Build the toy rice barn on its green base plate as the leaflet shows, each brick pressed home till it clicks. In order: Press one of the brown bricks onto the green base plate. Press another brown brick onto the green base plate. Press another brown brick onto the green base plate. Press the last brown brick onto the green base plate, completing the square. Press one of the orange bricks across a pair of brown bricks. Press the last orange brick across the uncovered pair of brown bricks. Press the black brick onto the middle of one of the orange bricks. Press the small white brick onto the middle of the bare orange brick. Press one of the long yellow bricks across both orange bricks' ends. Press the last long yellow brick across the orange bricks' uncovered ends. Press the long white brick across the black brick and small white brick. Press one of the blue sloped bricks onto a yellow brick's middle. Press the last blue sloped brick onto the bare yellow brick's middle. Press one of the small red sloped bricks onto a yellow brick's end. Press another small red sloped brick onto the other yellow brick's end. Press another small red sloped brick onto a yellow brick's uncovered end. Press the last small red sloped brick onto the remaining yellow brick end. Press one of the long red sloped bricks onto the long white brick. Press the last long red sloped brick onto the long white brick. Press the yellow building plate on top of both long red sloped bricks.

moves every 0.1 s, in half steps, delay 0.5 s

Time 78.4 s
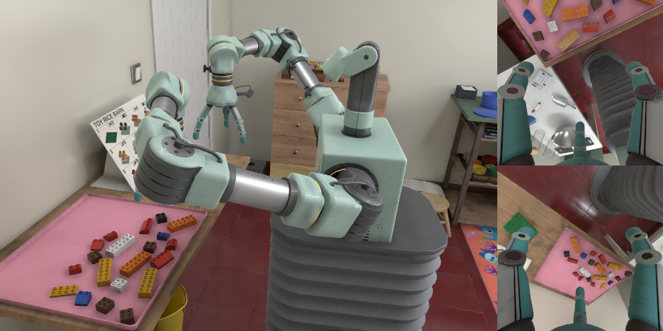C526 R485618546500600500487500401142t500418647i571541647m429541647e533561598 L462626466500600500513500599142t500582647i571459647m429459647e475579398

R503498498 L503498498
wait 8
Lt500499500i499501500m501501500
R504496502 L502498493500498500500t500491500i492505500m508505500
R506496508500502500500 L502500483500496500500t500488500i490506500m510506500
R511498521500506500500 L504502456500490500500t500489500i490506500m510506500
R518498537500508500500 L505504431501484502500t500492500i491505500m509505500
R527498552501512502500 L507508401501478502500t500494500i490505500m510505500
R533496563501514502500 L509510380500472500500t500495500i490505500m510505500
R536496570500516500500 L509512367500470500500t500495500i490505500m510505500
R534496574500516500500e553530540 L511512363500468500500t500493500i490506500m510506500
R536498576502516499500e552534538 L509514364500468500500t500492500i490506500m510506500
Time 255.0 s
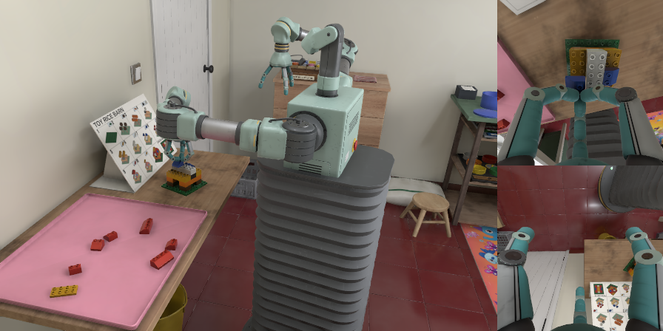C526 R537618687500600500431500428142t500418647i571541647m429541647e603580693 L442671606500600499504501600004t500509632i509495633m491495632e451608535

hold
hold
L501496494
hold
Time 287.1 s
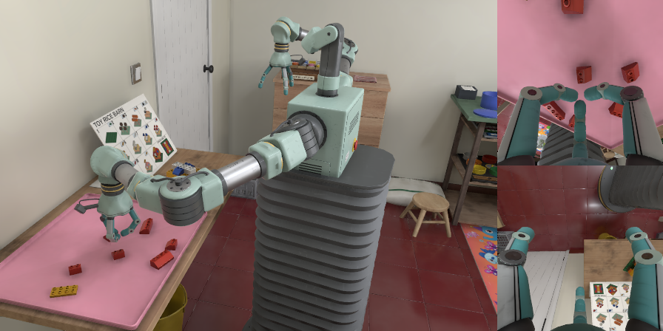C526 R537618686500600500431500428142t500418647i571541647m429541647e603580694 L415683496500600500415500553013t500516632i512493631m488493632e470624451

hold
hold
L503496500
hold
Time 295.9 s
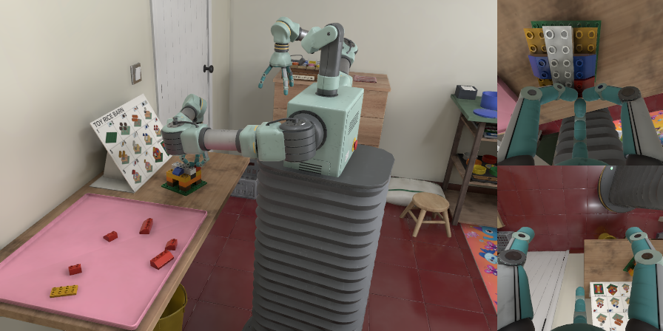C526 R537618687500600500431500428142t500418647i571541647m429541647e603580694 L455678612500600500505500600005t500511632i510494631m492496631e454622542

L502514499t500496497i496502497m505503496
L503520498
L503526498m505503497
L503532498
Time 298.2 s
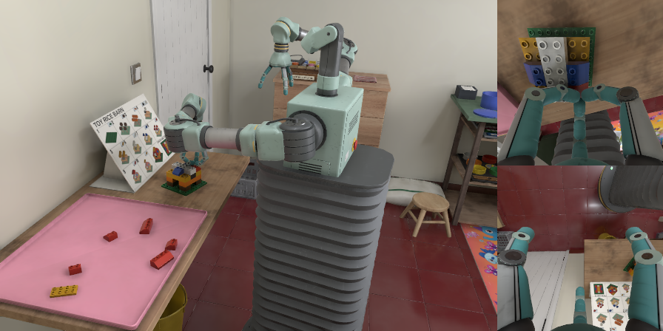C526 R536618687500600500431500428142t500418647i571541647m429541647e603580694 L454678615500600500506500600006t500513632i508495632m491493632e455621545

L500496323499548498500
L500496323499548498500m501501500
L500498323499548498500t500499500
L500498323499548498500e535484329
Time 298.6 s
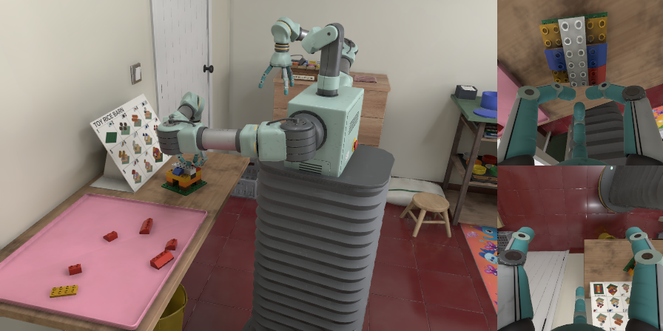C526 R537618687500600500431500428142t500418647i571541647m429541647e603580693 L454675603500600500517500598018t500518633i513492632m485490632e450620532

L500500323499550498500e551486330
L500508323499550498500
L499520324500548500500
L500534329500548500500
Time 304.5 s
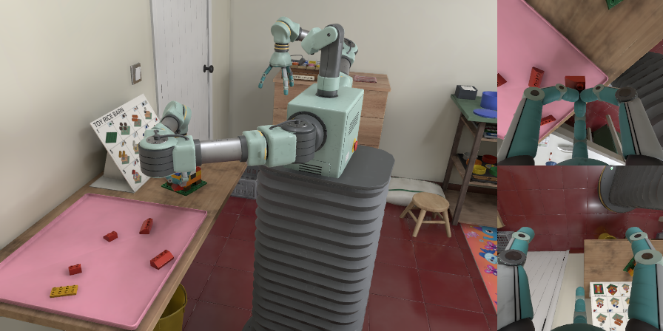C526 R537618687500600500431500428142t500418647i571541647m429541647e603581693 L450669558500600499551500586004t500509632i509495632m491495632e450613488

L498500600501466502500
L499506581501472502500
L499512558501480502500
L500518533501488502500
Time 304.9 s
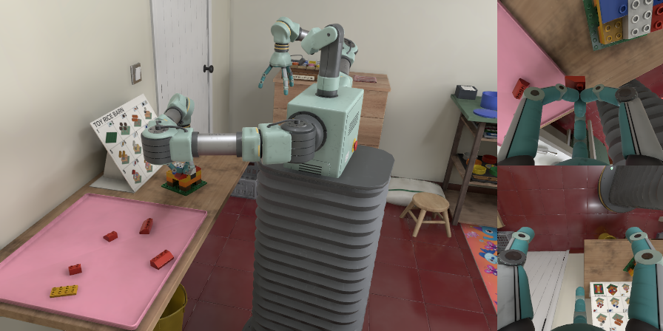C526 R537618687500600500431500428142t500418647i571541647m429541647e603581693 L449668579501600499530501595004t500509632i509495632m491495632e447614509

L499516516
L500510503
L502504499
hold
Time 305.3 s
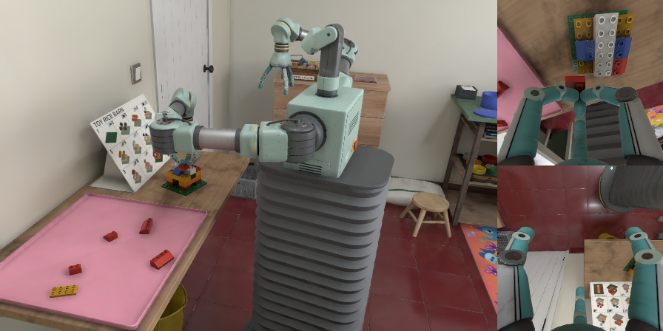C526 R537618687500600500431500428142t500418647i571541647m429541647e603580693 L449669597500600499510500600004t500509632i509495632m491495632e449614527

hold
hold
hold
hold
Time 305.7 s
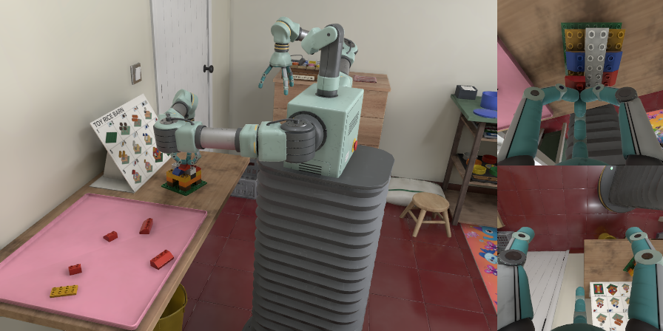C526 R537618687500600500431500428142t500418647i571541647m429541647e603580693 L449672602500600500505500600004t500509632i509495632m491495632e450617532

L499502496
L499508496500498500500
L498516494
L501520494
L500522497
L501518502
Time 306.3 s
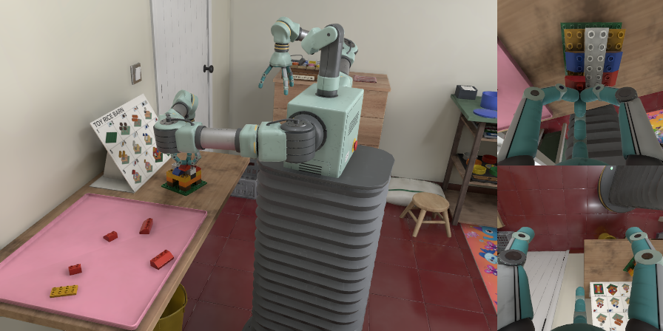C526 R537618687500600500431500428142t500418647i571541647m429541647e603580693 L449672602500600500505500600004t500509632i509495632m491495632e450617532

L500514503
L501510502
L502508499
L502508496
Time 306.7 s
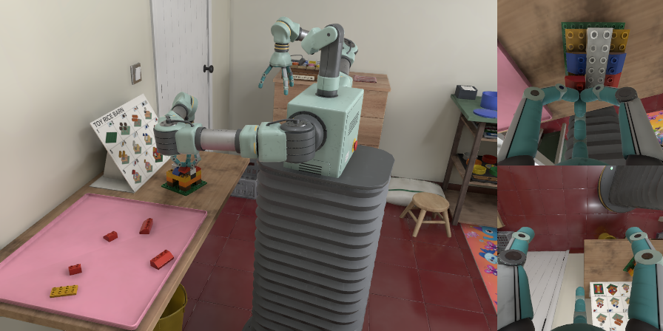C526 R537618687500600500431500428142t500418647i571541647m429541647e603580693 L449675602500600500504500600004t500509632i509495632m491495632e450618531

hold
hold
Li494504496m506503496
Lt500495497i493504495m507504495
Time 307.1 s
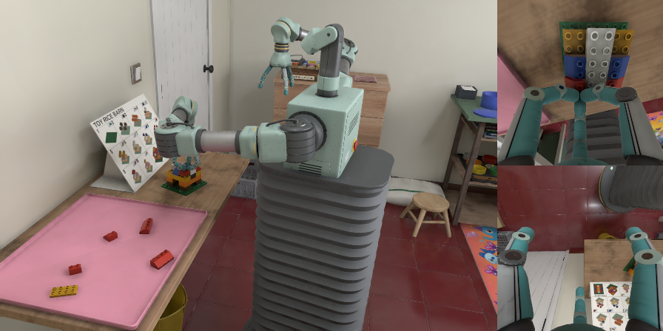C526 R537618687500600500431500428142t500418647i571541647m429541647e603580693 L449678602500600500504500600004t500509632i509495632m491495632e450620532

hold
hold
L500502497t500497498i496502497m504502497
L500504497t500501500i499500500m501500500
L500502497t500502500i501499500m499499500
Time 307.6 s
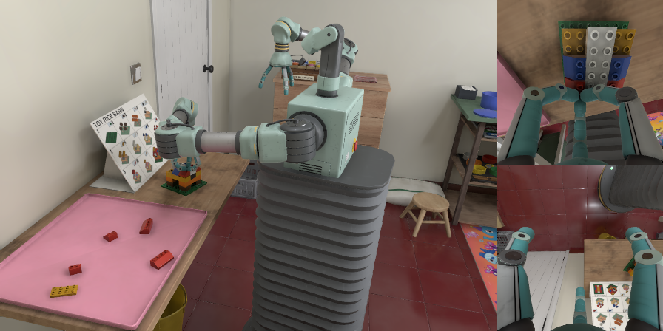C526 R537618687500600500431500428142t500418647i571541647m429541647e603580693 L449679602500600500504500600004t500510632i509495632m491495632e450621532

L500498497t500503500i503498500m497498500
L500492497t500503500
L500486497t500497501i497502501m500500501
L496484495i497502501m500500501
L491488495m500500501
L487494493t500495500i495503500
L485498494t500500499i499501499m501501499
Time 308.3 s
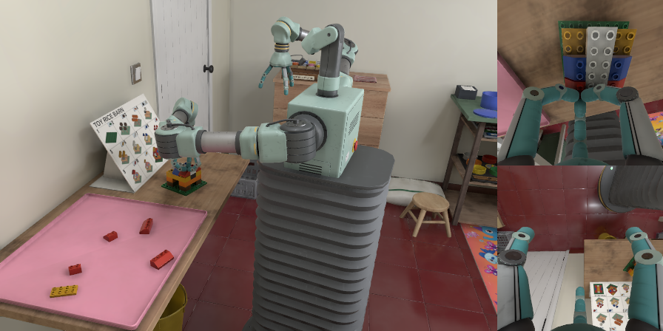C526 R537618687500600500431500428142t500418647i571541647m429541647e603580693 L449679602500600500504500600006t500511632i509494632m490494632e450621532

L491504495t500492494i489507491m512507491
L495508496t500489491i485509486m516509487
L500514497t500493496i491506493m509505494
L502518496t500498500i497502499m502501500
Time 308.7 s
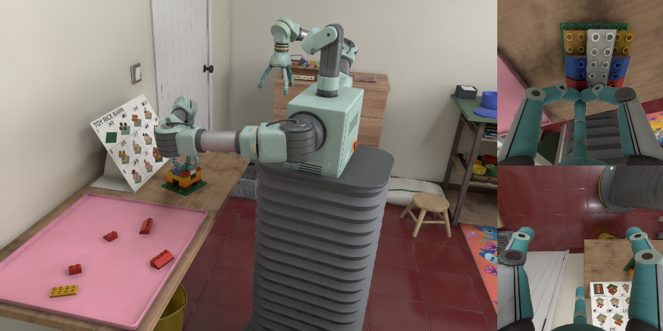C526 R537618687500600500431500428142t500418647i571541647m429541647e603580693 L448677602500600500504500600004t500508633i508495633m489494633e450620532

L502522496t500500501i499501499m501500500
L504530495t500497498i495504496m505503497
L503532498t500489492i484510485m515509487
L502534496499500498500t500483486i477515475m522513478
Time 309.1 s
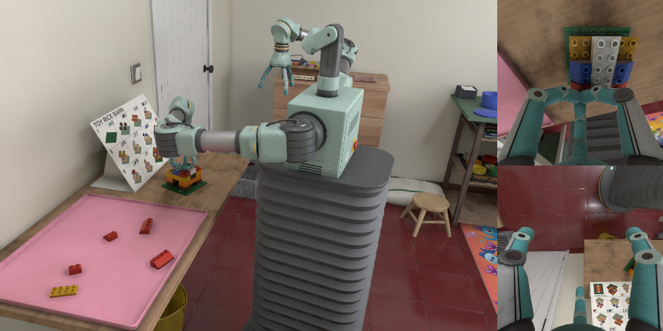C526 R537618687500600500431500428142t500418647i571541647m429541647e603580693 L446678602500600500504500600000t500506631i505496631m493496630e450620531

L503534498t500482486i476515475m523514477
Li477515476m522514478
hold
hold
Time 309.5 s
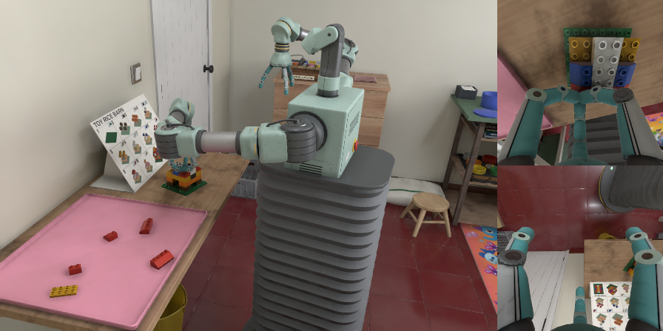C526 R537618686500600500431500428142t500418647i571541647m429541647e603580693 L445680602499600501504499600000t500505630i506495631m493495630e450621531

L504518495t500501504i500502503m499501504
L504502495t500509504i506499503m495499504
L504492495t500512503i508498502m494498503
L504486495t500511503i505499501m496498502
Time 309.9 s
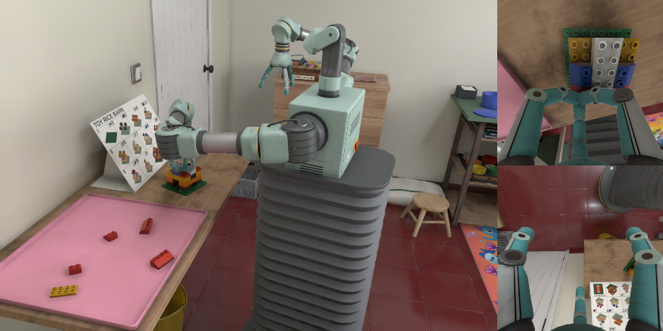C526 R537618686500600500431500428142t500418647i571541647m429541647e603580693 L445680602499600502504498600000t500504629i505495630m493495629e450622531

L501480492500496500500t500512503i505498500m495497501
L496476478500490500500t500509502
L481474449500476500500t500502500
L463474420500462500500t500497499
L445480386500444500500e490504402
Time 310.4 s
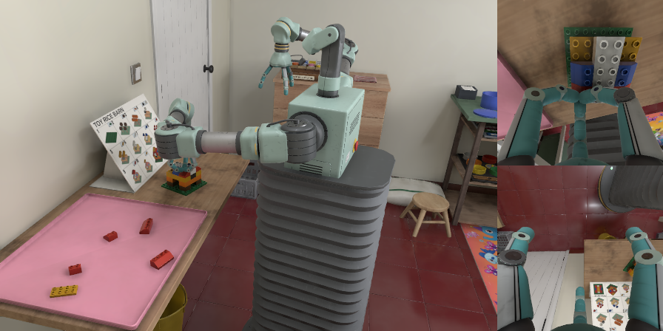C526 R537618687500600500431500428142t500418647i571541647m429541647e603580693 L445679602500600501504499600003t500509630i509494632m491495631e450621531

L434488362500432500500
L427496346500424500500t500499500
L427498342500420500500
L427498342500420500500
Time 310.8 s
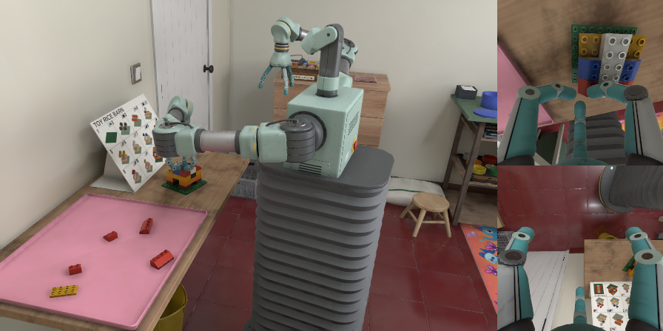C526 R537618687500600500431500428142t500418647i571541647m429541647e603581693 L444676599500600500499500600018t500521633i514492632m487492632e449619528

L427500342499420498500
L424508342499422498500
L425520343500422500500
L427534346498424501500e530526421
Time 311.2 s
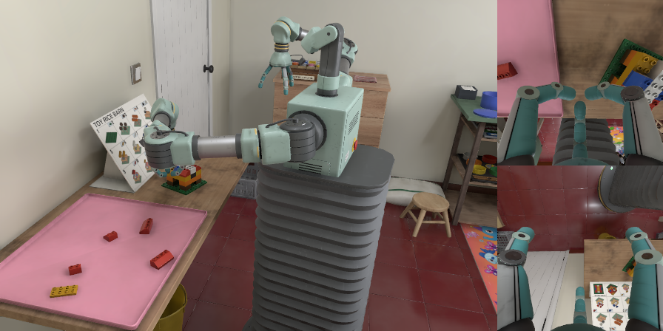C526 R537618687500600500431500428142t500418647i571541647m429541647e603580694 L433674578500600500463500593016t500516632i514492632m486492632e448619509

L432542356498428501500
L442546375498438501500
L454544401498450501500
L471536436498468501500
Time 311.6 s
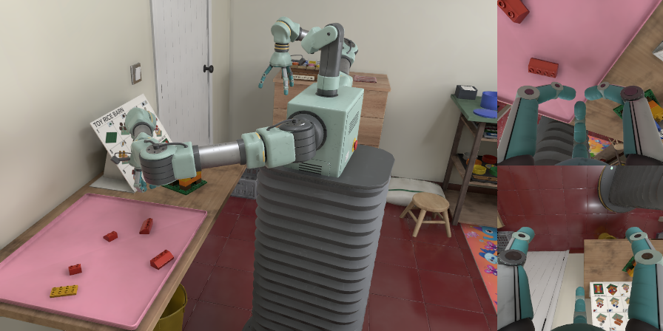C526 R537618687500600500431500428142t500418647i571541647m429541647e603581694 L420675552501600501425500566016t500516632i514492632m486492632e450620488

L486526465500482500500
L495516486
hold
hold
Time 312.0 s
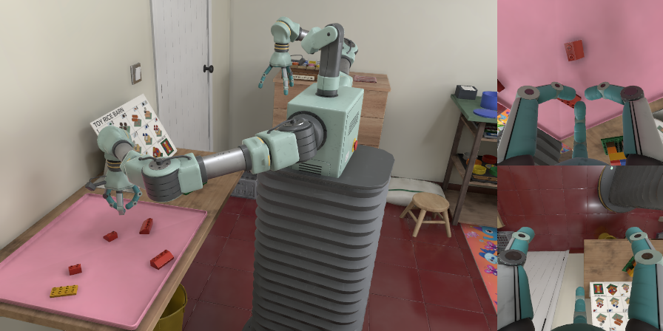C526 R537618686500600500431500428142t500418647i571541647m429541647e603581694 L407681527500600500404500528016t500516632i514492632m486492632e455624475

hold
hold
hold
hold
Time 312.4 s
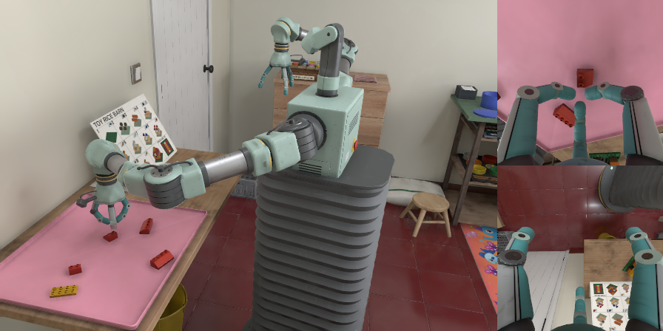C526 R537618686500600500431500428142t500418647i571541647m429541647e603580694 L403687519500600500401500513016t500516632i514492632m486492632e457627473

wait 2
L502504499
L502516499500502500500
L500528500
L501532502500504500500
L501530502
L503522500
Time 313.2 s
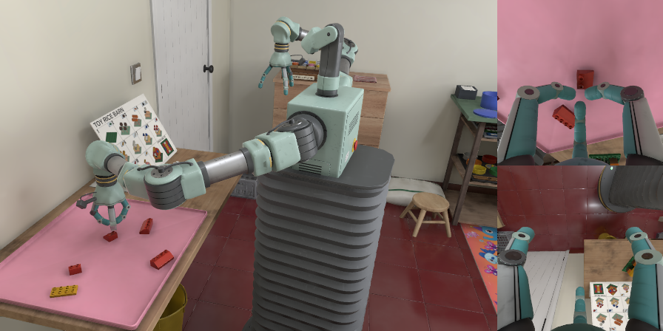C526 R537618686500600500431500428142t500418647i571541647m429541647e603580694 L403687519500600500401500513016t500516632i514492632m486492632e457627473

L502512499t500495500i496502500m504502500
hold
Lt500495500m504502500
Lt500496500i496502500m504502500
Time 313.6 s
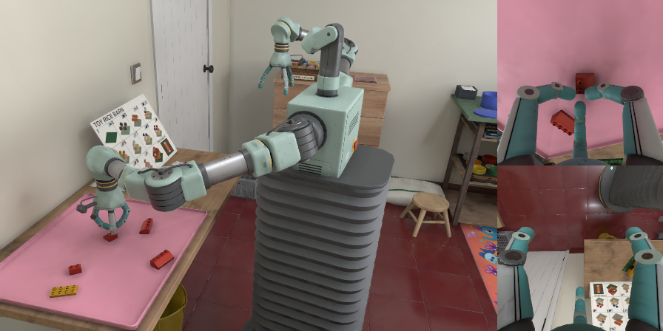C526 R537618686500600500431500428142t500418647i571541647m429541647e603580694 L403692519500600500401500515016t500516632i514492632m486492632e457629474

Lt500496500i496502500m504502500
Lt500501500i498501500m504503500
Lt500499499i499501499m501501499
Lt500497497i496502496m504502496
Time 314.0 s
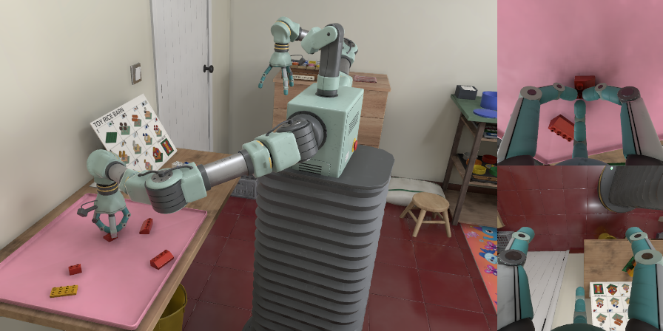C526 R537618686500600500431500428142t500418647i571541647m429541647e603580694 L403695519500600500401500515009t500512632i511494632m489493632e457631474

Li495502496m504502496
Lt500496498
Lt500496498i495503497m504503497
Lt500495497i494504496m505503496
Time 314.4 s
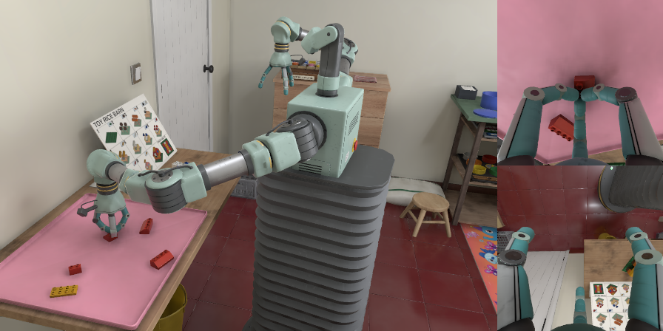C526 R537618686500600500431500428142t500418647i571541647m429541647e603580694 L403694519500600500401500515004t500511633i510495633m492495633e457631474

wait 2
L503490500
L505480504500498500500
L509462521500488500500
L516446543500476500500
L525430582500458500500
L535422614500442500500
L542420644500428500500
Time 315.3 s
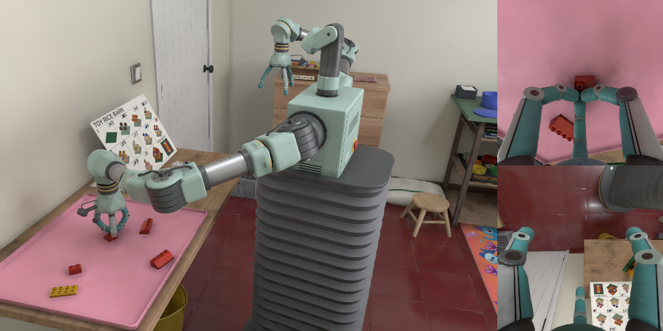C526 R537618686500600500431500428142t500418647i571541647m429541647e603580694 L403694519500600500401500515004t500510632i509495632m492495632e457631474

L547422656500420500500i493504495m506504496
L550430661500416500500t500494497e466478617
L550438661500416500500t500494496i492505494m507504494e471468623
L550458661500416500500e477466631
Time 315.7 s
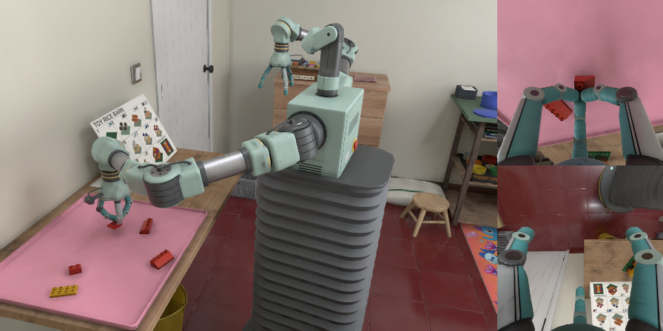C526 R537618686500600500431500428142t500418647i571541647m429541647e603580694 L406685528500600500400500499004t500510632i509495632m492495632e456628476

L550474661500416500500e486474639
L550488661500416500500e497484646
L549494659500416500500e508488648
L548496655500418500500e519492649
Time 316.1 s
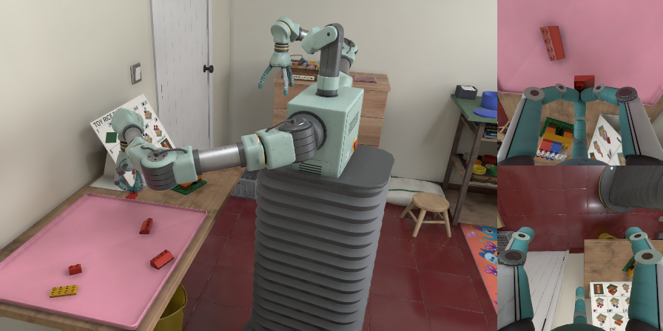C526 R537618687500600500431500428142t500418647i571541647m429541647e603580694 L414673555500600500411500455004t500510633i509494632m492495632e450625492

L545498644501422502500e527492643
L539504624501434502500e533494621
L530508595501448502500e531496600
L521514560503466500500
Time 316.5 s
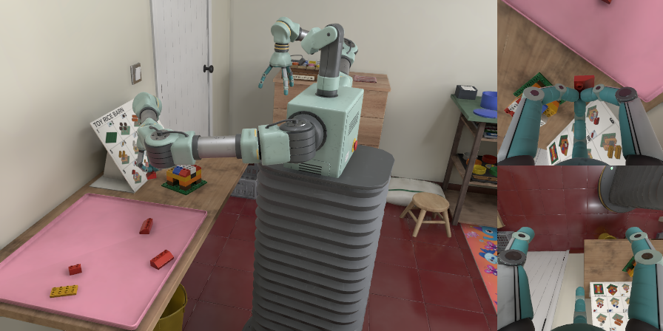C526 R537618687500600500431500428142t500418647i571541647m429541647e603581693 L421669579500600499438500422004t500510633i509494632m492495632e448620514

L512516531503480500500t500496497i494504496m505503496
L506514511
hold
hold
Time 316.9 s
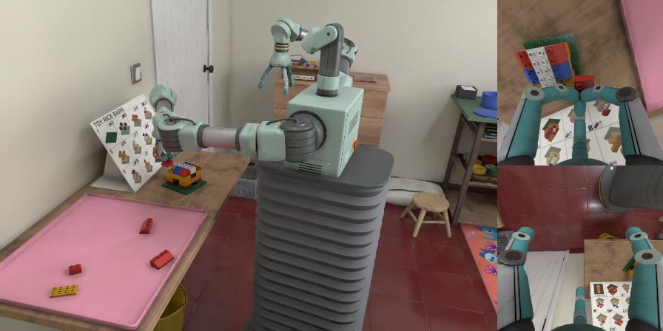C526 R537618687500600500431500428142t500418647i571541647m429541647e603580693 L430669607500600499483499401004t500510633i509494632m492495632e452618538

L502500496500500500500
hold
hold
hold
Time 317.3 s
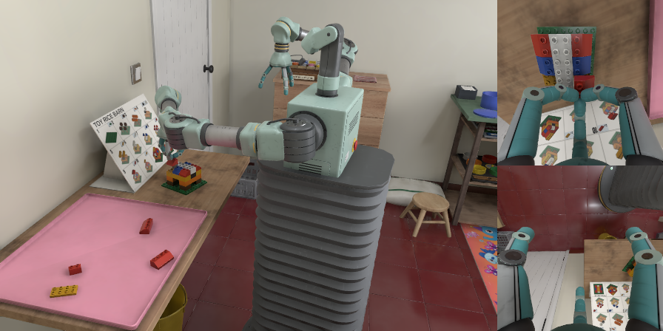C526 R537618687500600500431500428142t500418647i571541647m429541647e603580693 L432672613500600500495500400004t500510633i509494632m492495632e455619546

hold
hold
hold
L501496494
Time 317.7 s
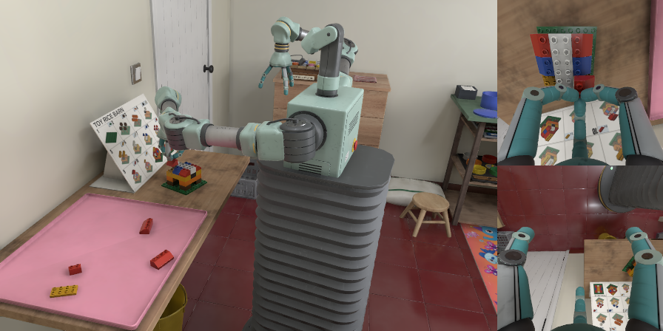C526 R537618687500600500431500428142t500418647i571541647m429541647e603580693 L432672613500600500495500400004t500510633i509494632m492495632e455619546

hold
hold
hold
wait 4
L502498499
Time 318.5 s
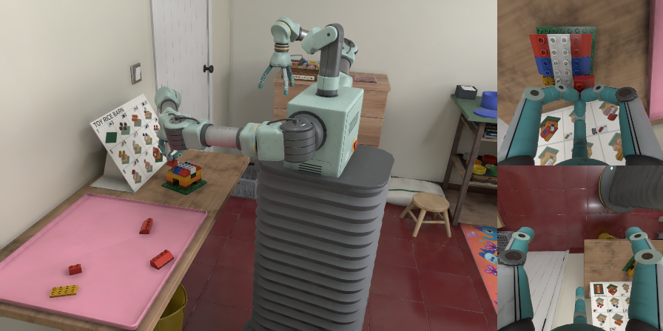C526 R537618687500600500431500428142t500418647i571541647m429541647e603580693 L432672613500600500495500400004t500510633i509494632m492495632e455619546

L501498502500502500500
L499502506
L495508506500504500500
L496514505
L498518501
L503518500
L503518498
L506514498
L505510496
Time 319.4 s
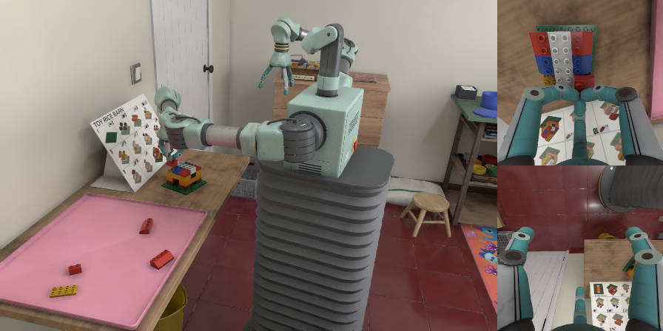C526 R537618687500600500431500428142t500418647i571541647m429541647e603580693 L431673614500600500494500400004t500510633i509494632m492495632e456619547

L505508496
L502508496
hold
hold
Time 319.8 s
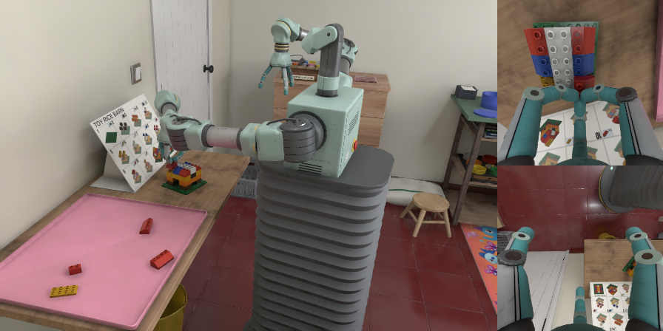C526 R537618687500600500431500428142t500418647i571541647m429541647e603580693 L431676614500600500493500400004t500510633i509494632m492495632e456621548

hold
Lt500495497i493504495m506504495
Lt500494496i492505494m507504494
hold
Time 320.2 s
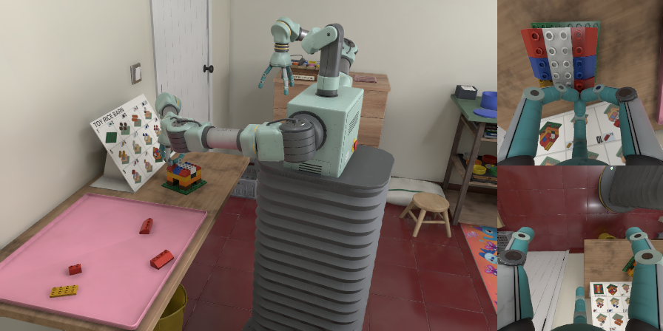C526 R537618687500600500431500428142t500418647i571541647m429541647e603580693 L432679614500600500493500400004t500510632i509494632m492495632e456623548

Lm507505494
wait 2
L502502496t500497498i496503497m504502497
Lt500499500i499500500m501500500
L502500496t500502500i501499500m499499500
L502496496t500503500i503499500m497499500
L502492496t500504500i503498500m497498500
L502486496t500496500i500501500m499500500
L503486490t500495500i500500501m499500500
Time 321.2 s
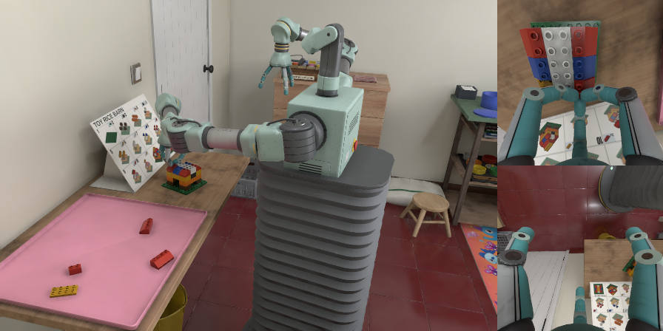C526 R537618687500600500431500428142t500418647i571541647m429541647e603580693 L432679614500600500493500400004t500510632i509494632m492495632e456623548

L507488482
L509494478t500495500i501500500
L510498477t500498498i496503497m503502498
L507506482t500492494i487508490m512507491
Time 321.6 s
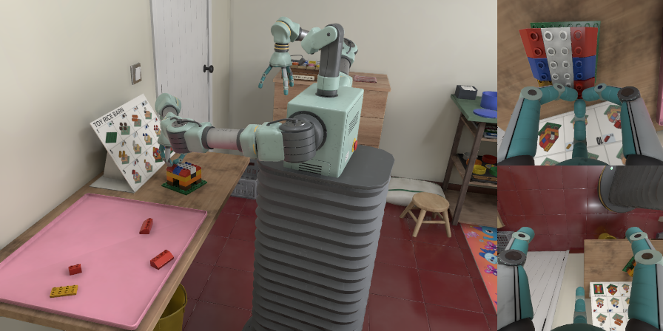C526 R537618687500600500431500428142t500418647i571541647m429541647e603580693 L432679614500600500493500400009t500513632i511493632m490494632e456623548

L504510489t500499500i496502500m504502500
L502514496t500499502i497501502m502501502
L502516499i497502502m502501503
L500524497m504502500e503506508
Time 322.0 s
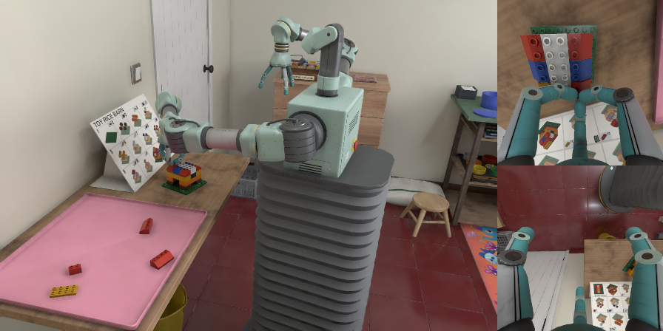C526 R537618687500600500431500428142t500418647i571541647m429541647e603580693 L432677612500600500493500400004t500506632i511494633m489494632e455622546

L500530497i496502501m504503499e505510506
L500534497t500497498i498500499m503502497e505510506
L502538496m504502497
hold
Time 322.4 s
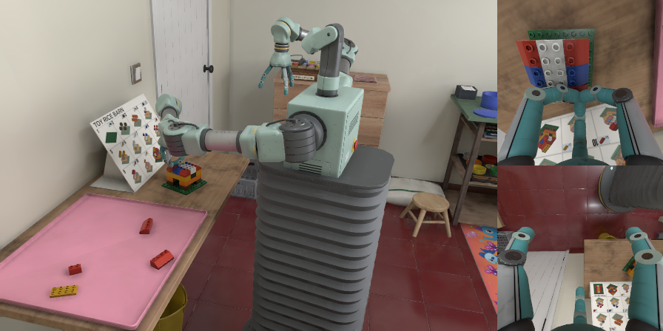C526 R537618687500600500431500428142t500418647i571541647m429541647e603580693 L433679611500600500493500400000t500506633i508496632m492495633e455624544

Li498500501m503501498
Lt500498500
hold
Lm502501499
